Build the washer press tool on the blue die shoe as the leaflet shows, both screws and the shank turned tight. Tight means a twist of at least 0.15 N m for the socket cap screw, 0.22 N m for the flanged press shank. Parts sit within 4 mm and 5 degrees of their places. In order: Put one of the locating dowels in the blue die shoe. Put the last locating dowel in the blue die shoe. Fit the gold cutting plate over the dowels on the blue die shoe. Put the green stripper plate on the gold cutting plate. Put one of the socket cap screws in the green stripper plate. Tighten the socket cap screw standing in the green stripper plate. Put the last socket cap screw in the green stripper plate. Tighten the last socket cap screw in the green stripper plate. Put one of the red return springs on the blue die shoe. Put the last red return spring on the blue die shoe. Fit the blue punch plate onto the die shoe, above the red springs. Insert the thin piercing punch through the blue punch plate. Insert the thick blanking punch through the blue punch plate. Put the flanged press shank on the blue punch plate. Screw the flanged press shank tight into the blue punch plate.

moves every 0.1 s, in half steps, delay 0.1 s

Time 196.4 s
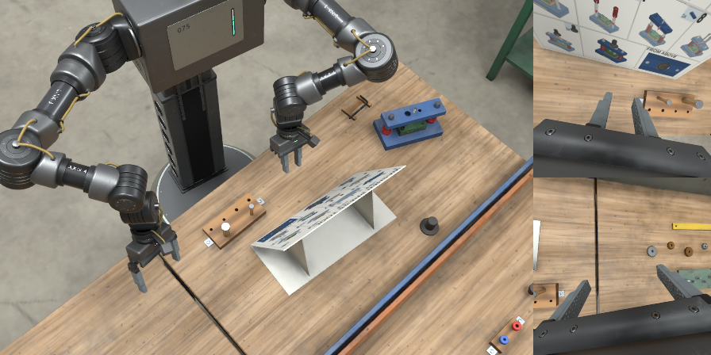C561 R442859378513591460443474422110e377775410 L523886469509595471418490444034e571792494

L411522445507532492500
L415526445505530493500
L421538446504524495500
L441540453501514497500
L465540467499508498500
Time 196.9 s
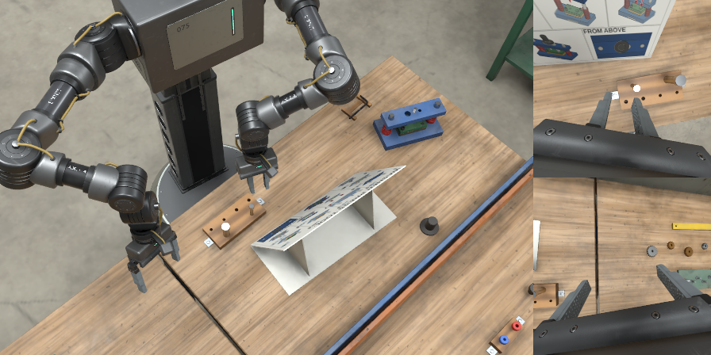C561 R442859378513591460443474422110e377775410 L500893454508597476405500467034e547797481

L485532481e486536499
hold
hold
hold
L500500500
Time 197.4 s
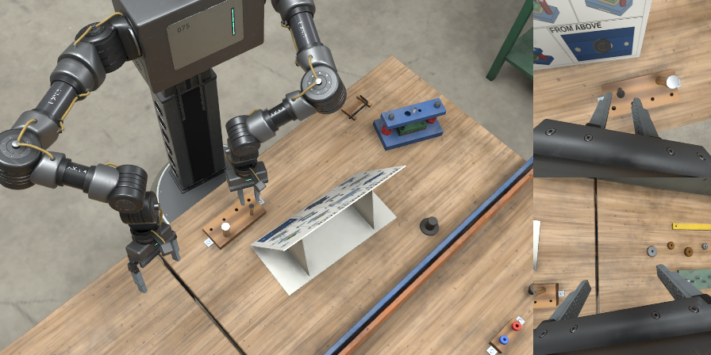C561 R442859378513591460443474422110e377775410 L495899449508597475404500471034e542804480

L499502498
L501510497
L504518495
L506524494
L504526495
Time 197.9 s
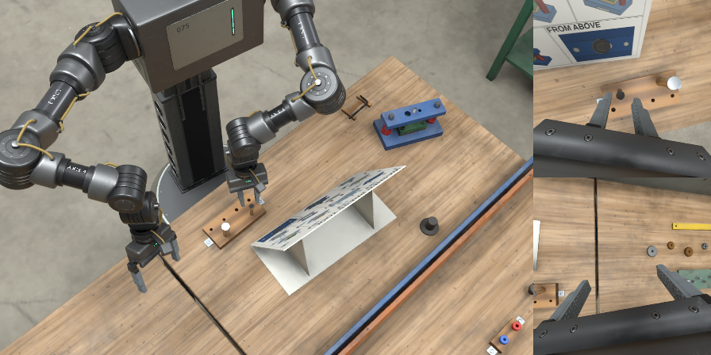C561 R442859377513591460443474422110e377775410 L496901448508597475404500471034e542805480

L502522496
L501514497
L499508498
hold
hold
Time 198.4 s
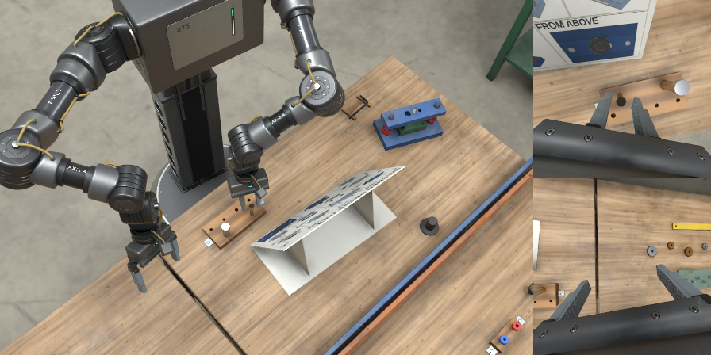C561 R442859377513591460443474422110e377775410 L496906447508597475404500471034e541809480

L500498500500500500466
hold
hold
hold
hold
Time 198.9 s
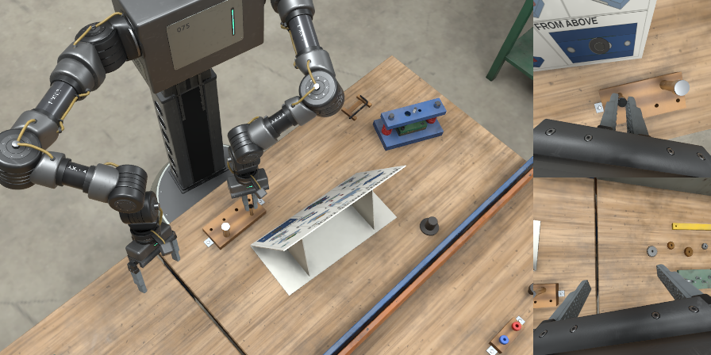C561 R442859377513591460443474422110e377775410 L496906447508597475404500471014e541809480

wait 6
L503500501
L504502502
hold
hold
L503480501
L506458503
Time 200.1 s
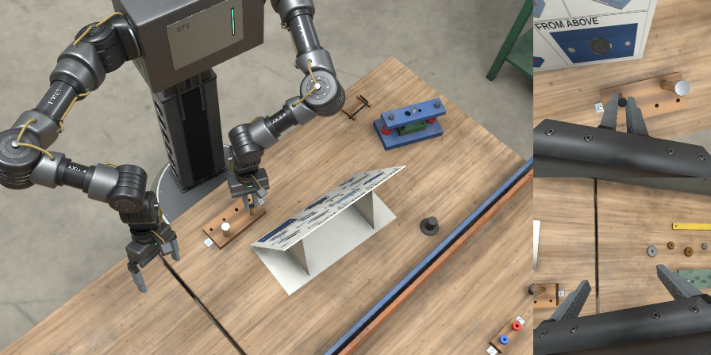C561 R442859378513591460443474422110e377775410 L496906447508596475404500471014e542809480

L520446511500498500500
L540448525500494500500
L561450539500486500500
L578452548500480500500e566444522
L585456552500474500500e560430523
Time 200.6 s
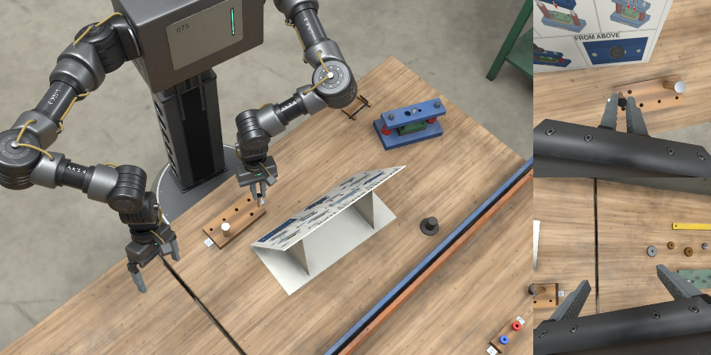C561 R442859377513591460443474422110e377775410 L504894452509596475406500466014e551800482

Re500500500 L587456556502470499500e562438531
L587456556502470499500e567448540
L589458555502470499500e558436541
L590462557502468499500e555434544
L588462558500468500500e560448553
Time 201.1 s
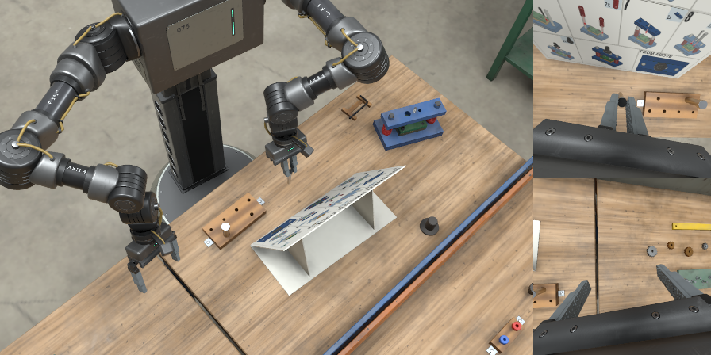C561 R442859377513591460443474422110e376776410 L527882466515596478417500444014e567784491

L588464558500470500500e569462564
L590464557502470499500e565466569
L590466557502468499500e567466577
L589466555500470500500e561470583
L590468557500470500500e558472589
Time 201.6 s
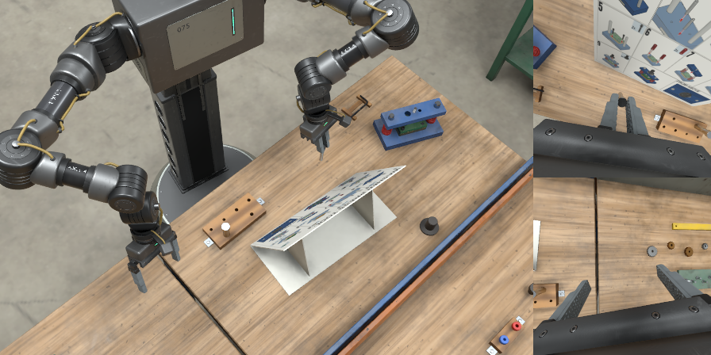C561 R442859377513591460443474422110e377776410 L550873481520597483437500423014e584773508

L591470558500470500500e556476597
L589472559502470499500e549480598
L591474558502468499500e544486601
L590476557500468500500e539490604
L591478558500470500500e534494607
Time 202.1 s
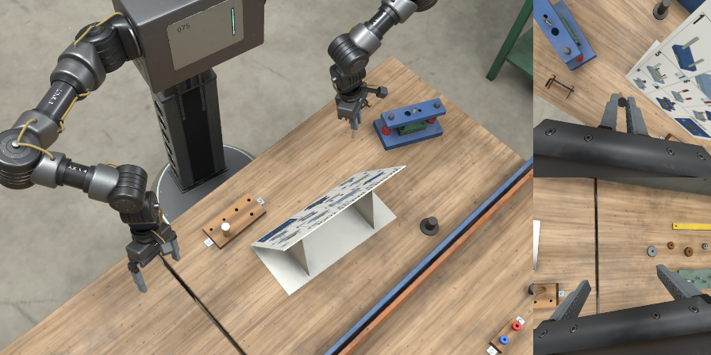C561 R442859378513591460443474422110e376776410 L574865496524597490461500408014e599767534

L592480560502470499500
L594482559501470497500
L592488560499470498500
L591494558499470498500
L592500560500468500500e505516578
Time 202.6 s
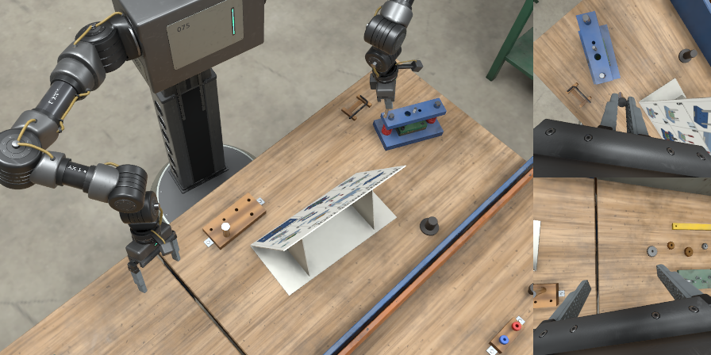C561 R442859378513591460443474422110e377775410 L599860512526597497487500401014e606768562

L592508560502468499500
L590522557501470497500
L581538553499474498500
L567556545499480498500
L551568533499486498500
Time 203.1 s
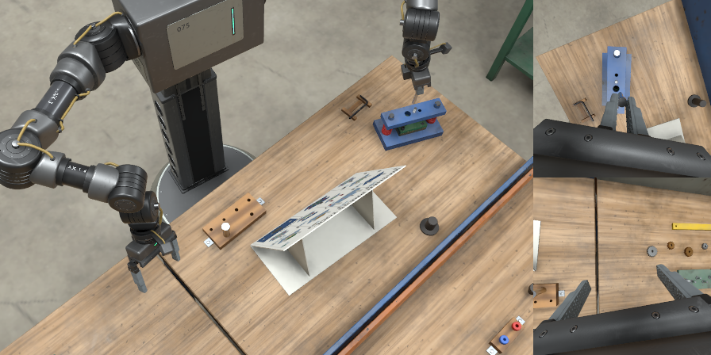C561 R442859378513591460443474422110e377775410 L622865527526597504515500401014e607775580

L531564517502492499500
L513552506502496499500
L502526499499498498500
L497508499
hold
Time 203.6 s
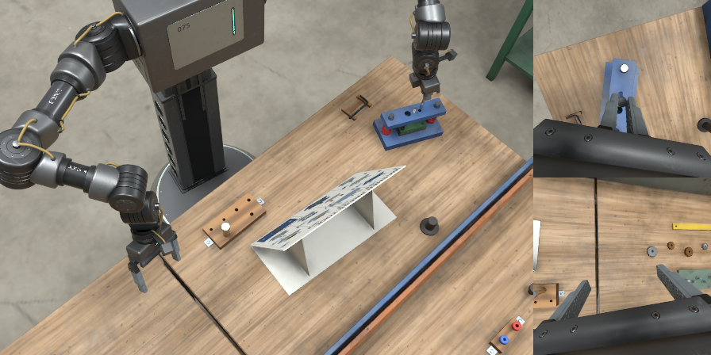C561 R442859377513591460443474422110e377775410 L630879532526596507523501403014e608782580

hold
hold
hold
L501502497
L501506497e501508497
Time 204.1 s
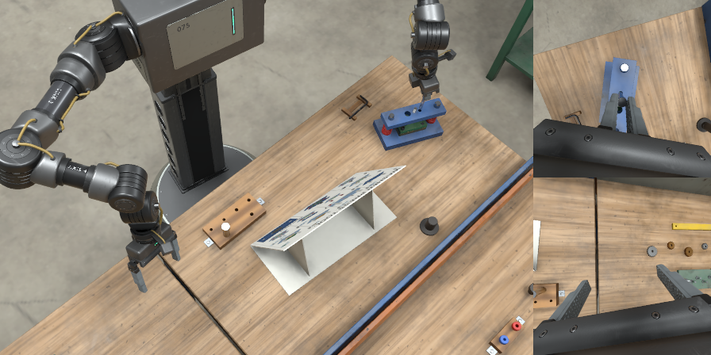C561 R442859378513591460443474422110e377775410 L630879532526596506523500403014e608782580

L499508498e501512495
L498510501e501512502
L500510500
L501512502
L500512500
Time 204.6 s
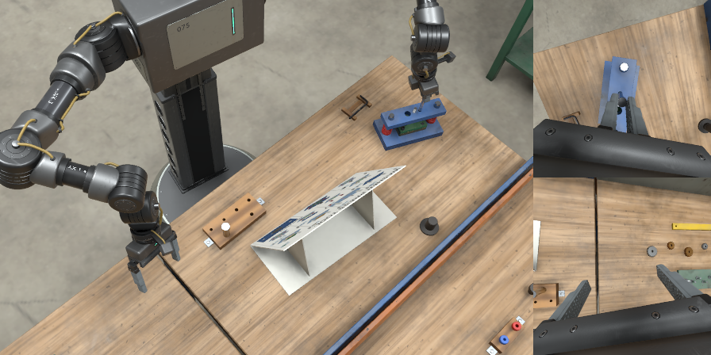C561 R442859378513591460443474422110e377775410 L630881532526596506523500403014e608784580

L500512500
L500510500
L500510500e500510500
L500510500e501516502
L500512500e501510497
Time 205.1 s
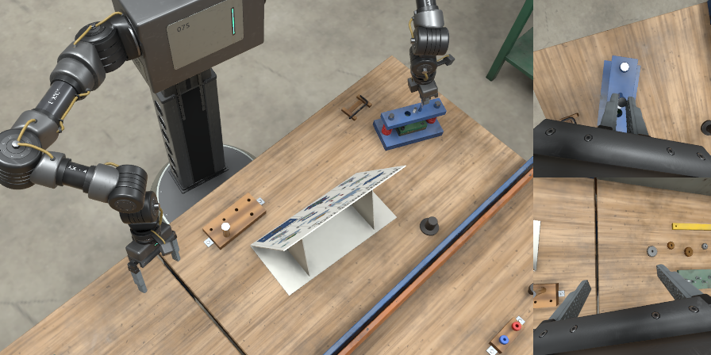C561 R442859378513591460443474422110e377776410 L630884532526596506523500403014e608786579

L500512500e501504497
L500512500e501508497
L500510500e502512499
L498510501
L498510501
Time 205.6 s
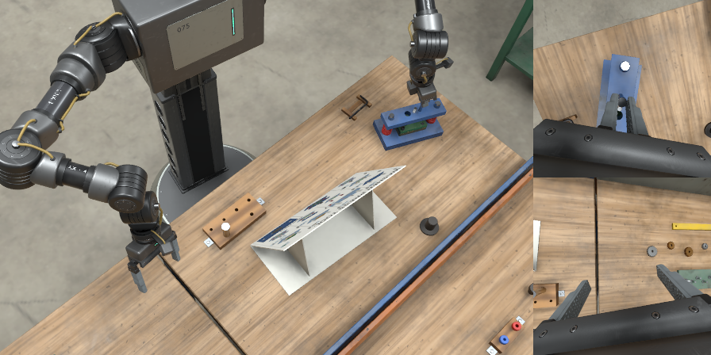C561 R442859378513591460443474422110e377776410 L630887532526596506523500403014e608789579

L500512500
L500512500
L500510500
L500510500
L500510500
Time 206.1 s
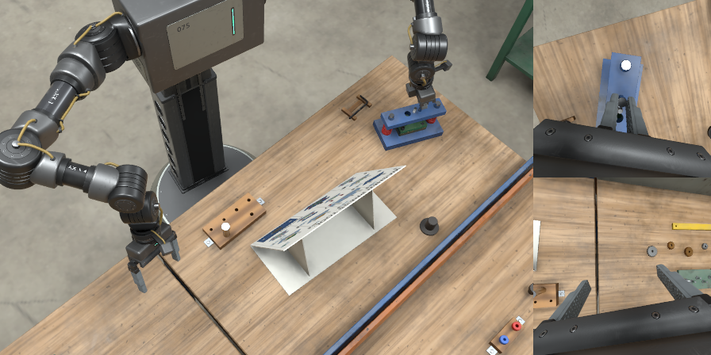C561 R442859378513591460443474422110e377775410 L630890532526596506523500403014e608790578

L498512501
L498512501
L500512500
L500510500
L500510500
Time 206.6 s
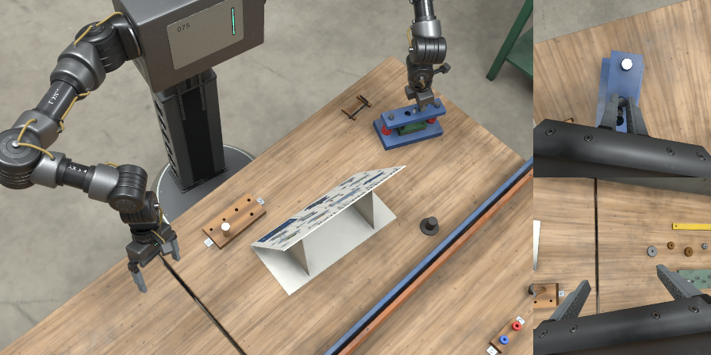C561 R442859378513591460443474422110e377775410 L630894532526596506523500403014e608792577

L500510500
L498512501
L498512501
hold
hold
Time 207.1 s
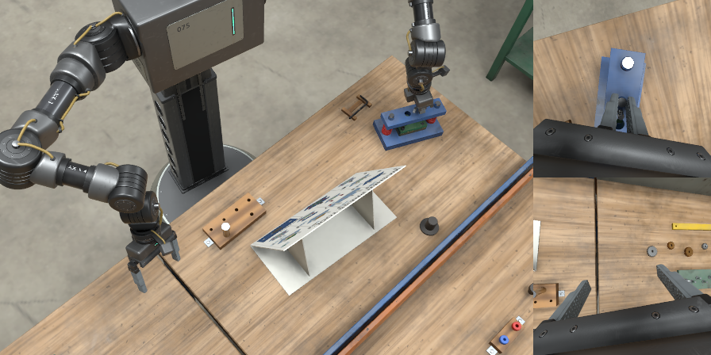C561 R442859378513591460443474422110e377775410 L630897532526596506523500403014e608793576

L500502500501500502514
hold
hold
hold
L497492499
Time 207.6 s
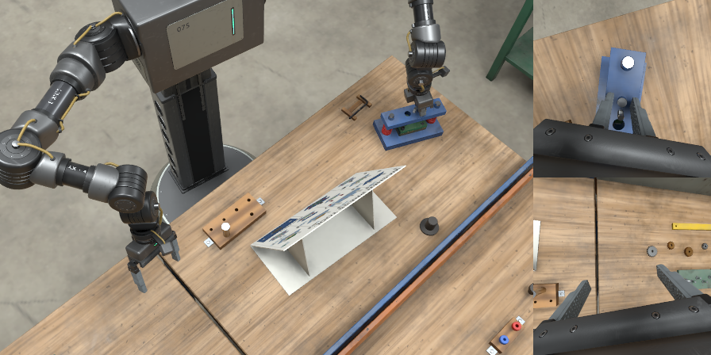C561 R442859378513591460443474422110e377775410 L630897532526596507523501403028e608793576

L492468498499502498500
L484442493499504498500
L471420482499510498500
L458412467497520499516
L447418452496528498500
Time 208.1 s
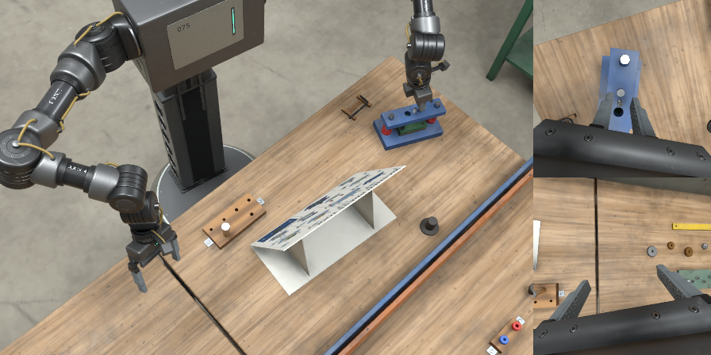C561 R442859378513591460443474422110e377775410 L627887530527596505519500402028e608789579

L438430444498534497500
L429442437497538495500
L424452433495538496500e500466456
L424460433494538497500e496456445
L422464432493538495500e494458437
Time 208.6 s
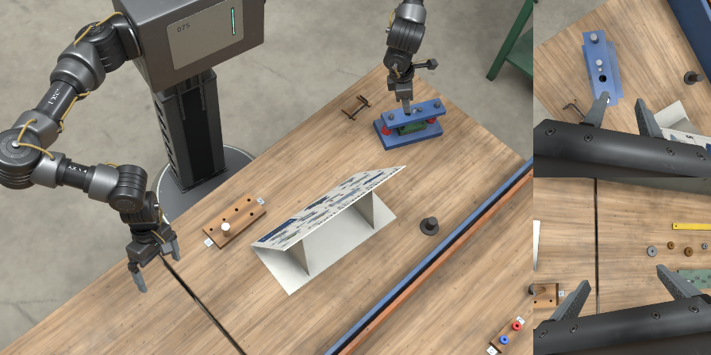C561 R442859377513591460443474422110e377775410 L610869515530595492488496401044e608781573

L417470432493538495500e491470429
L415476431493538495500e489476425
L413482432494538497500
L413484432494538497500
L408488433494538497500
